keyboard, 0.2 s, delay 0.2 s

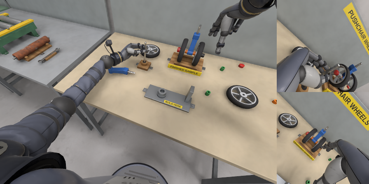R 279 241 414, 0 100 0, 21 0 98, 96, tips 15 -12 123, 24 105 124, 6 106 125, -10 40 66, -21 39 60. L 32 407 612, 100 1 -5, -5 0 -100, 8, tips 15 -33 125, 24 -55 125, 6 -56 126, -10 -40 66, -21 -39 60. Base. Camera 529, 0 80 60, 100 0 0

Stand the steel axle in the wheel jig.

L> r8 x8 middle 0 1 -1 ring 0 0 -3 little 0 -1 -1
